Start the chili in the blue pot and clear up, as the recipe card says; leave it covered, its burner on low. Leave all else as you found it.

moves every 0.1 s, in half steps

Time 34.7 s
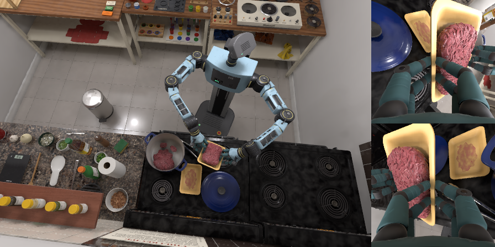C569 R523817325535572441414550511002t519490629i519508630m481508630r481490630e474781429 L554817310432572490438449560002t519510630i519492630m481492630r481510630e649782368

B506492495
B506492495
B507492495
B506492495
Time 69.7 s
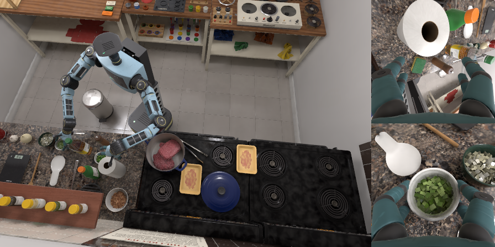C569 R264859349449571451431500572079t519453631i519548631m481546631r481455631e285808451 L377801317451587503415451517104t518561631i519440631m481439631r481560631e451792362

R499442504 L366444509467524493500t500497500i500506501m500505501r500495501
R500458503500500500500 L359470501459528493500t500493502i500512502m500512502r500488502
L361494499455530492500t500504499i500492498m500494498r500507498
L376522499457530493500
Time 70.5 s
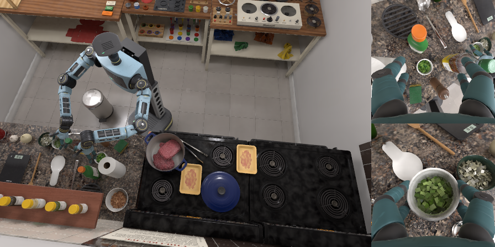C569 R264852349449571451431500572079t519453631i519548631m481546631r481455631e284804452 L339806317456588479424477561103t518560631i519441631m481441631r481560631e426791358

L497648523468524495500
L502654525468524495500
L504652527471522494500
L504630524475518495500
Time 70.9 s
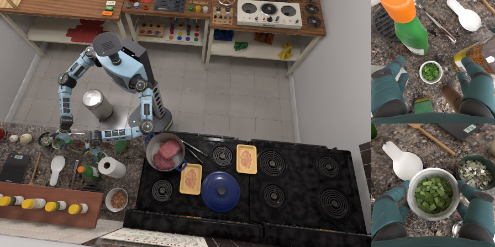C569 R264852349449571451431500572079t519453631i519548631m481546631r481455631e284804452 L338832320456584468433492574103t518560631i519440631m481441631r481560631e434802360

L503600521481514495500
L503556515488510498500
L502524507
L502504504
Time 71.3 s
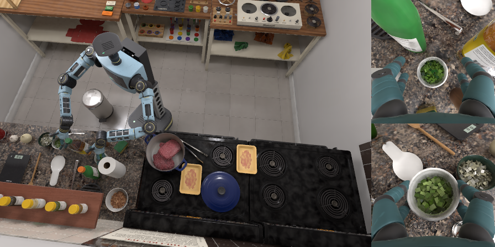C569 R264852349449571451431500572079t519453631i519548631m481546631r481455631e284804452 L339845323455582464438500578103t518560631i519440631m481441631r481560631e438807362

hold
hold
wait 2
L505522504
L508548506500498500500
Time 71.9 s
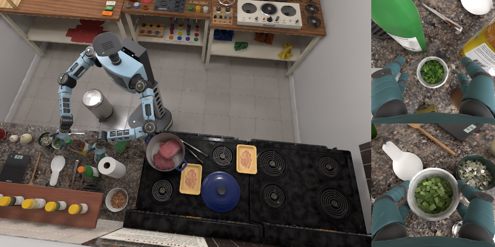C569 R264852349449571451431500572079t519453631i519548631m481546631r481455631e284804452 L339847323455582464438500578103t518560631i519440631m481441631r481560631e438807362

L508568506
L506570505
L503566505
L503556503498500499500
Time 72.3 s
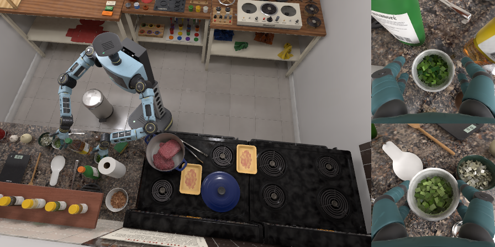C569 R264852349449571451431500572079t519453631i519548631m481546631r481455631e284804452 L340859323455582464437500578103t518560631i519440631m481441631r481560631e439811363

L502540504
L500526503
L500514503
hold
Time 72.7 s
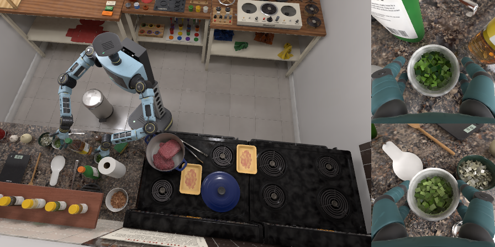C569 R264852349449571451431500572079t519453631i519548631m481546631r481455631e284804452 L340864323456582464437500578103t518560631i519440631m481441631r481560631e438813364

hold
Lt500495500i500505500m500504500r500496500
hold
Lt500495500i500505500m500504500r500496500
Lt500495500i500505500m500504500r500496500
Lt500495500i500505500m500504500r500496500
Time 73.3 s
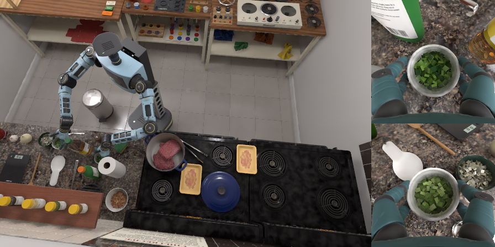C569 R264852349449571451431500572079t519453631i519548631m481546631r481455631e284804452 L340864323456582464437500578088t518552631i519448631m481446631r481554631e438813364

Lt500495500i500505500m500504500r500496500
Lt500495500i500505500m500504500r500496500
Lt500495500i500505500m500504500r500496500
Lt500500501i500501500m500504500r500496500
Lt500501500m500504500r500496500
Lm500504500r500496500
Lm500504500r500496500
Lt500495500i500508500m500507500r500493500
Lt500483500i500526499m500524499r500475499
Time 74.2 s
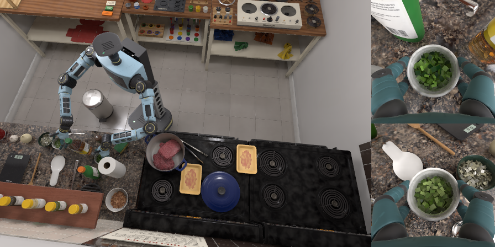C569 R264852349449571451431500572079t519453631i519548631m481546631r481455631e284804452 L340864323456582464437500578082t518550631i519451631m481453631r481547631e438813364

Lt500472498i500542493m500541493r500459493
Lt500469496i500546490m500546489r500454489
L502498504m500546489r500454489
hold
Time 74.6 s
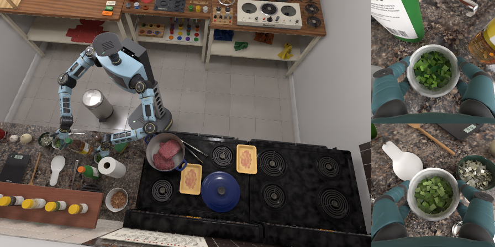C569 R264852349449571451431500572079t519453631i519548631m481546631r481455631e284804452 L340864323456582464437500578075t519547631i519455631m481455631r481545631e438813364

Lt500471497
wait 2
R502476504 L500488503
R502452504 L502472504
R500414503 L500442503
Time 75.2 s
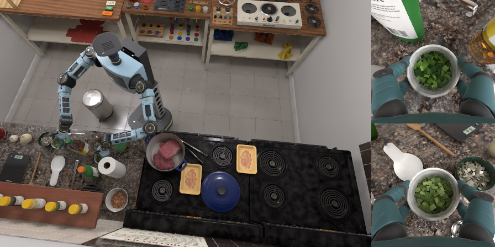C569 R264849349449571451431500572079t519453631i519548631m481546631r481455631e283803452 L340863323456582464437500578075t519547631i519455631m481455631r481545631e438813364

R502386504 L503414503500500503500
R502364504 L503382500500498503500
R502358504 L504362498499496502500
R500356503 L503350497500494500500
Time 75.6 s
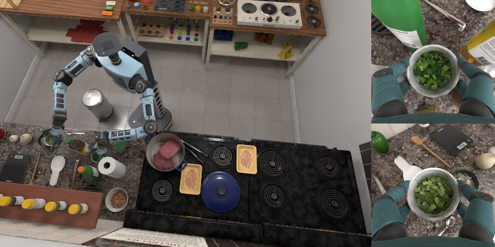C569 R264829349449571451431500572079t519453631i519548631m481546631r481455631e281795452 L341846323455582464436500577075t519547631i519455631m481455631r481545631e439807362

R500358503 L499348502500492500500
R500360503 L494356516500490500500
R502360504 L485368537500488500500
R501360506 L475384568500486500500
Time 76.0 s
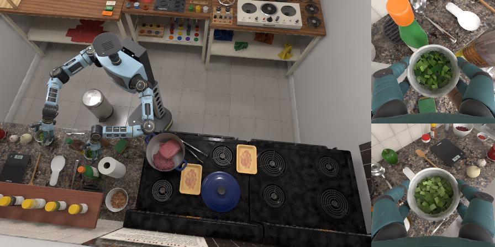C569 R264805349449571451431500572079t519453631i519548631m481546631r481455631e282784450 L340822324457582461432500574075t519547631i519455631m481455631r481545631e435799359

R501362506 L465396590500484500500
R501384506 L457410612500484500500
R501412506 L448420626500482500500
R501450506 L442434634500482500500
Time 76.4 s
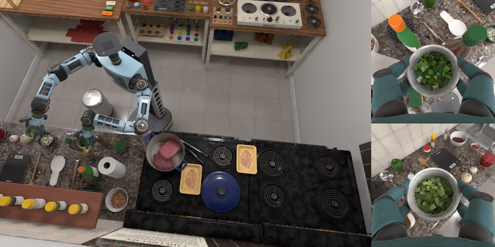C569 R264785349449571452431500572079t519453631i519548631m481546631r481455631e286773447 L333806341461582458426499567075t519547631i519455631m481455631r481545631e424793358

L434444634500480500500e389442512
L424460634500480500500e392414525
L417472629500480500500e394396537
L425484610500482500500e410408543
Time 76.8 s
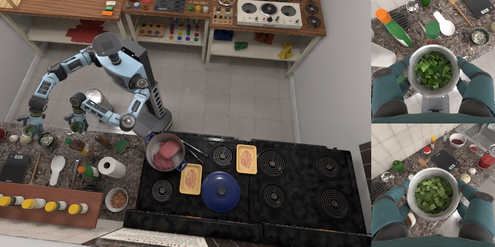C569 R264782349449571451431500572079t519453631i519548631m481546631r481455631e287772447 L321798363467582453418500557075t519547631i519455631m481455631r481545631e405780362

L443490585500486500500e430432541
L468494551e459460528
L488496524
hold
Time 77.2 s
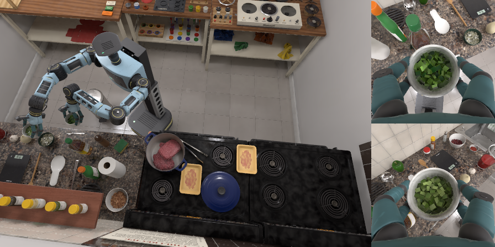C569 R264782349449571451431500572079t519453631i519548631m481546631r481455631e287772447 L313797374471582451414500552075t519547631i519455631m481455631r481545631e396771367

hold
hold
hold
hold
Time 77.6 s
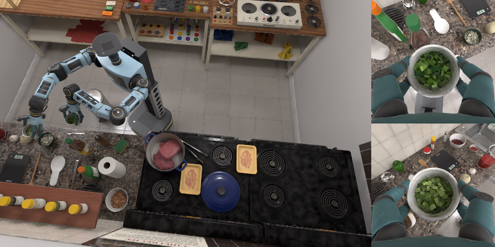C569 R264782349449571451431500572079t519453631i519548631m481546631r481455631e287772447 L313798373470582451415500552075t519547631i519455631m481455631r481545631e396771367

R503496505
hold
hold
hold
B498506506
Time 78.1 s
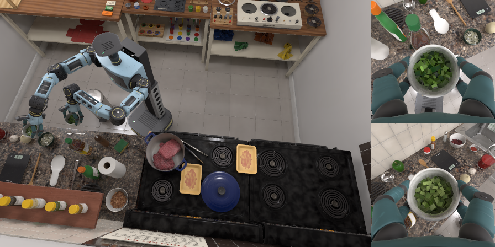C569 R264782349449571451431500572079t519453631i519548631m481546631r481455631e287772447 L313798373470582451415500552075t519547631i519455631m481455631r481545631e396771367

Ri501454491m501455489r501544489 B496516517
Ri501454491m501455489r501544489 L509496502 B492528530
Ri501454491m501455489r501544489 B489539541
Ri501454491m501455489r501544489 B486549551
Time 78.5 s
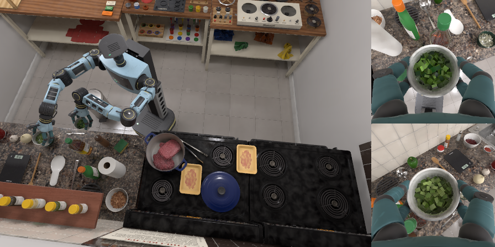C569 R288782334454571447425500566079t519453631i519548631m481546631r481455631e300772436 L334798363475582449410500544075t519547631i519455631m481455631r481545631e415771364

Ri501454491m501455489r501544489 B483556559
Rt499531496i501454491m501455489r501544489 B481561564
Ri501454491m501455489r501544489 B480564568
Ri501454491m501455489r501544489 B480565569
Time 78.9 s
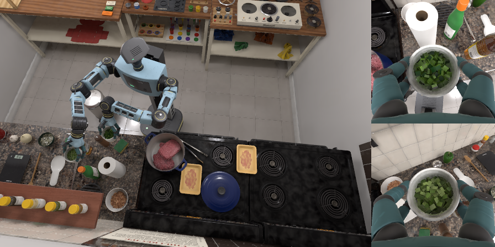C569 R335782312463571440415500553079t518453631i519548631m481546631r481455631e332772413 L376798348483582445404500529075t519547631i519455631m481455631r481545631e458771363

R502496507t500531496i501454491m501455489r501544489 B480563567
Ri501455491m501455489r501544489 B481559563
Ri501455491m501455489r501544489 Li501544490m501545489r501455489 B483553557
Ri501455491m501455489r501544489 B486546549
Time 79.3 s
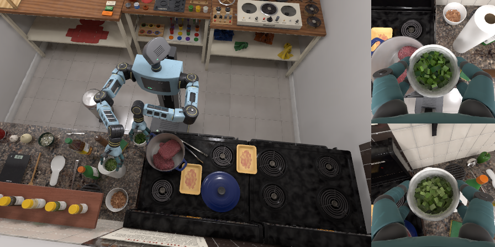C569 R397782296475571434406499535078t519453631i519548631m481546631r481455631e369772395 L430797339494582443400499509075t519547631i519455631m481455631r481545631e502771369

Ri501455491m501455489r501544489 Li501544490m501545489r501455489 B490536538
Ri501455491m501455489r501544489 Li501544490m501545489r501455489 B493525526
Ri501455491m501455489r501544489 Li501544490m501545489r501455489 B497513514
Ri501455491m501455489r501544489 Li501544490m501545489r501455489
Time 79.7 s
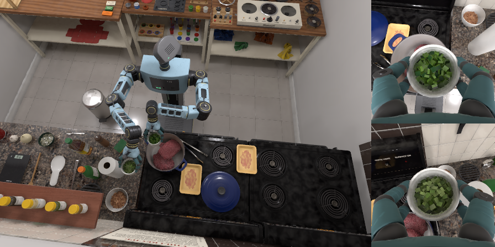C569 R418782294480571432404500528078t519453631i519548631m481546631r481455631e387772390 L448797339498582443400499503075t519547631i519455631m481455631r481545631e521771375

Ri501455491m501455489r501544489 Li501544490m501545489r501455489
Ri501455491m501455489r501544489 Li501544490m501545489r501455489
Ri501455491m501455489r501544489 Li501544490m501545489r501455489
Ri501455491m501455489r501544489 Li501544490m501545489r501455489
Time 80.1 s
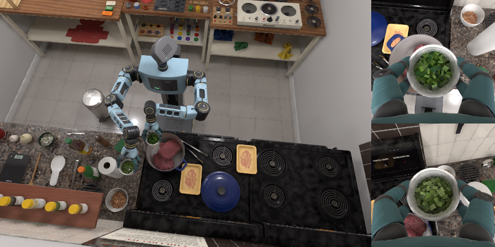C569 R415782293480571432404500528078t519453631i519548631m481546631r481455631e387772390 L446798339498582443400500503075t519547631i519455631m481455631r481545631e521771375

Ri501455491m501455489r501544489 Li502544490m501545489r501455489
Ri501455491m501455489r501544489 Li502544490m502545489r502455489
Ri501455491m501455489r501544489 Li502544490m502545489r502455489
Ri501455491m501455489r501544489 Lt499470497i502544490m502545489r502455489
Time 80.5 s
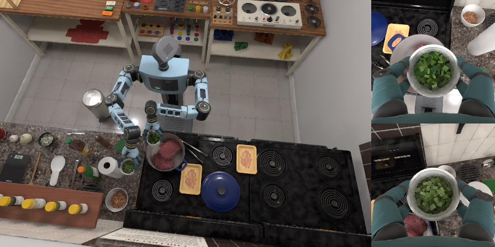C569 R416782293480571432404500528078t519453631i519548631m481546631r481455631e387772390 L446798339498582443400500503075t519547631i519455631m481455631r481545631e521771375

Ri501455491m501455489r501544489 Li502544490m502545489r502455489
Ri501455491m501455489r501544489 Li502544490m502545489r502455489
Ri501455491m501455489r501544489 Li502544490m502545489r502455489
Ri501455491m501455489r501544489 L502502504i502544490m502545489r502455489
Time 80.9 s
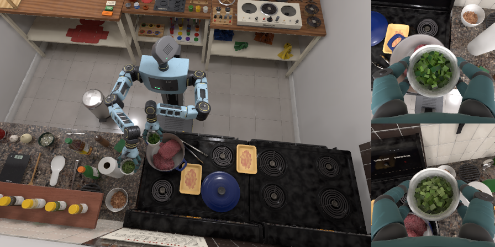C569 R416782293480571432404500528078t519453631i519548631m481546631r481455631e387772390 L446797339498582443400500503075t518547631i519455631m481455631r481545631e521771375

Ri501455491m501455489r501544489 L502526504497500500500i502544490m502545489r502455489
Ri501455491m501455489r501544489 L502556504496498499500i502544490m502545489r502455489
Ri501455491m501455489r501544489 L503594503496496499500i502544490m502545489r502455489
Ri501455491m501455489r501544489 L503614503496494502500i502544490m502545489r502455489
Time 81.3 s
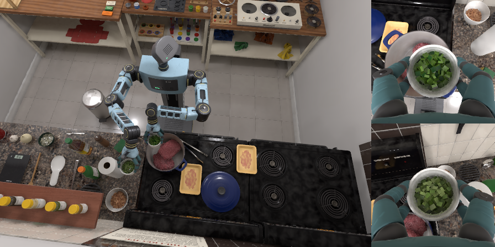C569 R416782293480571432404500528078t519453631i519548631m481546631r481455631e387772390 L447808339499581441400500501075t518547631i519455631m481455631r481545631e522775374

Ri501455491m501455489r501544489 L503608503502492507500i502544490m502545489r502455489
Ri501455491m501455489r501544489 L502582501510490513500i502544490m502545489r502455489
Ri501455491m501455489r501544489 L500544500523486522500i502544490m502545489r502455489
Ri501455491m501455489r501544489 L498516499532484527500i502544490m502545489r502455489
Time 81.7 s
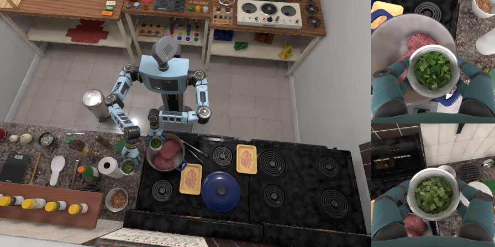C569 R416782293480571432404500528078t519453631i519548631m481546631r481455631e387772390 L446822339496585447401492494075t518547631i519455631m481455631r481545631e524783373

Ri501455491m501455489r501544489 L497496497539482532500i502544490m502545489r502455489
Ri501455491m501455489r501544489 L497488495540480533500i502544490m502545489r502455489
Ri501455491m501455489r501544489 L498484493540480536500i502544490m502545489r502455489
Ri501455491m501455489r501544489 L498482493539480537500i502544490m502545489r502455489
